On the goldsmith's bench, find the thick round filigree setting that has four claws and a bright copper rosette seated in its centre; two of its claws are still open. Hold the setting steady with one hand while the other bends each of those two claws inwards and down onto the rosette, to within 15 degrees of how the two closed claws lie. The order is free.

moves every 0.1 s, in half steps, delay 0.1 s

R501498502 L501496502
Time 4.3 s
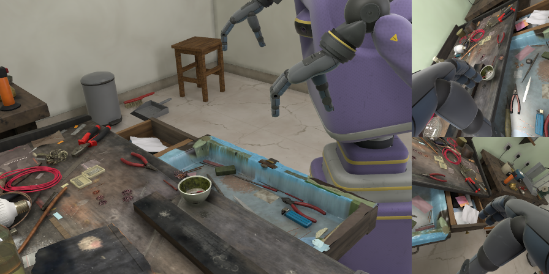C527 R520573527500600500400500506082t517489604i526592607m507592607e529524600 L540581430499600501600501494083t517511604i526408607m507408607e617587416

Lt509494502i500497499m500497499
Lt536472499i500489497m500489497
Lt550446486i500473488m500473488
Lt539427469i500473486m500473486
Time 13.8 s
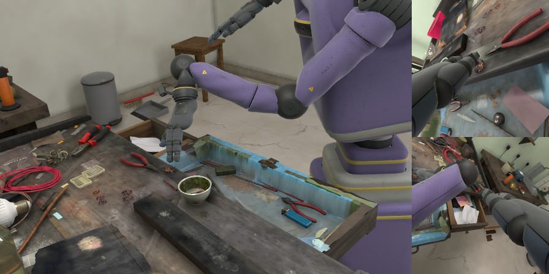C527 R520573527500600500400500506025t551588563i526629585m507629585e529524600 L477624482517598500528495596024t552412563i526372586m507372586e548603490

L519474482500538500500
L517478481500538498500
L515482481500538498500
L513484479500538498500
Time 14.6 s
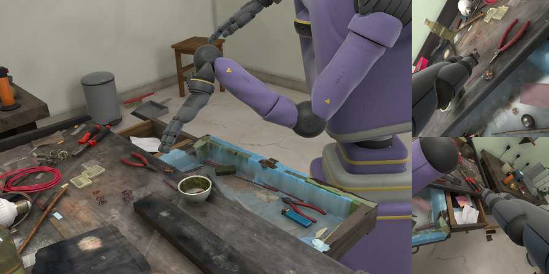C527 R520573527500600500400500506025t551588563i526629585m507629585e529524600 L483617474516598490574494567026t552412563i526370585m507370585e557610476

L506496473500538498500
R502498500 L503496472500538498500e512498443
R497494495498492500500 L501496469500536498500e510496439
R490492489496482499500 L501496469500536498500
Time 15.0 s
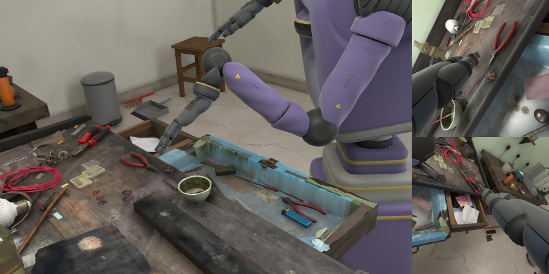C527 R520573527500600500400500506025t551588563i526629585m507629585e529524600 L484616467514598486590494543026t552412563i526370585m507370585e561612466

R483488486494474501500 L499496471500538500500e512492451
R480486481494470501500 L497494470502538500500e511488447
R480486479492468500500 L495496468502536499500
R480486479492466498500 L491496469500538498500
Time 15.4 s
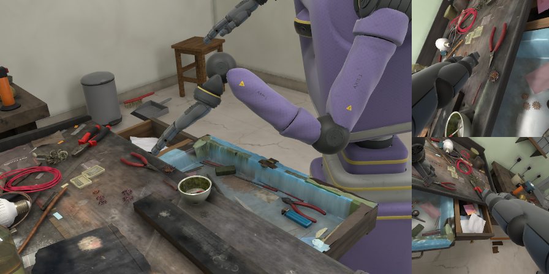C527 R516571523501600496401500485025t551588563i526629585m507629585e528525604 L483616460510598482599493513026t552412563i526370585m507370585e564609452

R478486480492466498500 L489496471500538500500
R478486480492466500500 L489494471500536500500
R478486480492468500500 L487496470500536498500
R480486479494468499500 L482496471500538498500
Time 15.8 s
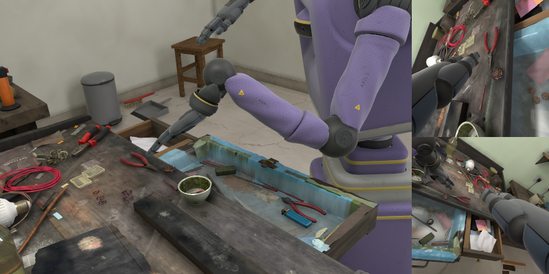C527 R511569519503600492407500464025t551588563i526629585m507629585e528527607 L480616454506598480599492488026t552412563i526370585m507370585e564607446

R480486479494468499500 L482496473500538500500
R478486478492466500500 L482494473500538500500
R478486480492466500500 L479494475500538500500
R478486480492468498500 L477496476500536498500
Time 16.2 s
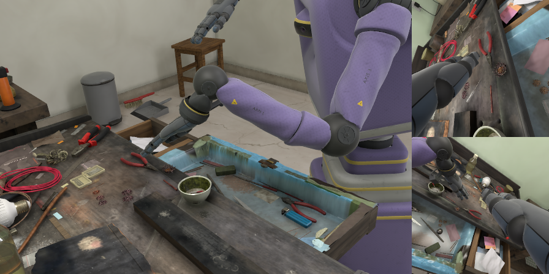C527 R506566513507599488420498440025t551588563i526629585m507629585e527531608 L475616446500598479590491458026t552412563i526370585m507370585e561601439

R480486479492468498500 L475496477500536498500
R480486479492466500500 L473496477500538500500
R480486481492466500500 L472496479500538500500
R480488481494468501500 L473496483500536500500
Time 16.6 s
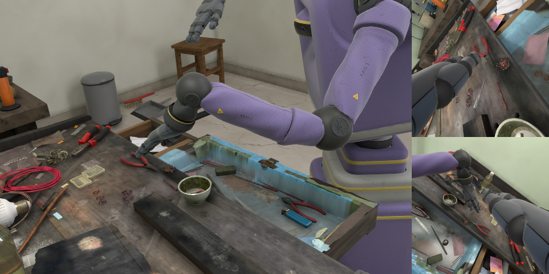C527 R501564508511598485435496424025t551588563i526629585m507629585e527535606 L470616442496598480577490437026t552412563i526370585m507370585e556595436

R485490484496476501500 L478496489500530500500
R492492492496484499500 L484496490500522500500
R499494498498492500500 L493496496500512500500
hold
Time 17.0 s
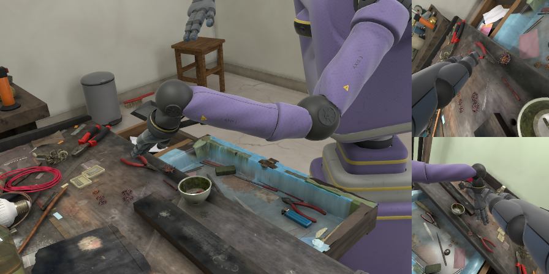C527 R498562505515598484450493413025t551588563i526629585m507629585e526538601 L464616438492598481561490421026t552412563i526370585m507370585e550589436

hold
hold
R501496502
hold
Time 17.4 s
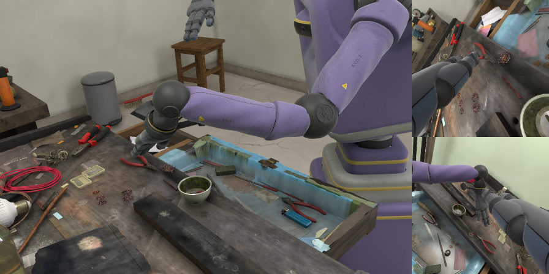C527 R498562505515598484451493413025t551588563i526629585m507629585e526538601 L464616438492598481560490420026t552412563i526370585m507370585e549588436

L503494503
L505492503
hold
hold
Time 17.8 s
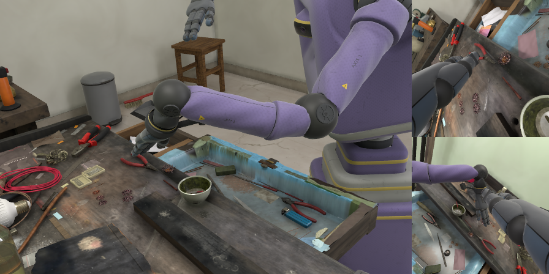C527 R497562505515598484451493413025t551588563i526629585m507629585e526538600 L464615438492598481560490420026t552412563i526370585m507370585e549588436

hold
R503500503
R501504502 L501494502
R501508502e497516497 Le491508502
R501514502e492524498 Le489516502
R501520502e490528500 Le488520497
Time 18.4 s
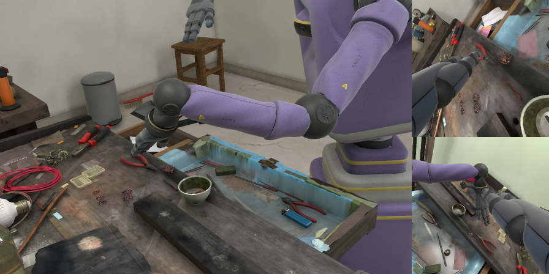C527 R497564505515598484451493413025t551588563i526629585m507629585e526539601 L464615438492598481560490421026t552412563i526370585m507370585e549589436

R501522502e490530500 L502492500e489520495
R501528502e487536501 Le487524495
R501532502e485540501 Le485526494
R501536502e485542503 L501494502e483528494
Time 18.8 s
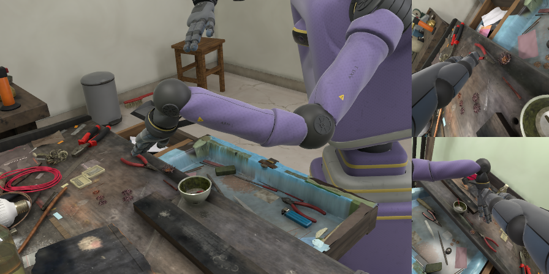C527 R497570505515598484451493413025t551588563i526629585m507629585e524546601 L464615438492598481560490421026t552412563i526370585m507370585e547594435

R503536503e483544502 Le481530493
R503538503e483546502 Le481530493
R501540502e483546502 Le481530493
R504540501e483546502 Le479528493
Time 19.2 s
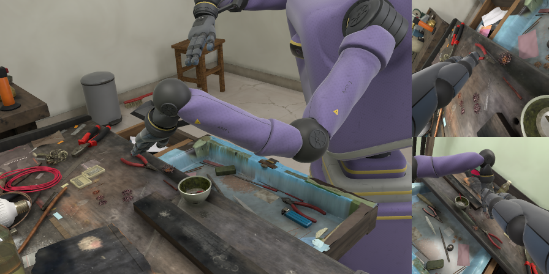C527 R497580505515598484451493413025t551588563i526629585m507629585e520557602 L464615438492598481560490421026t552412563i526370585m507370585e544603432

R504540501e483546502 Le479530495
R504538501500498500500e481544502 Le479528495
R503536503e481544502 Le477528494
R503532503e481544502 Le477528494
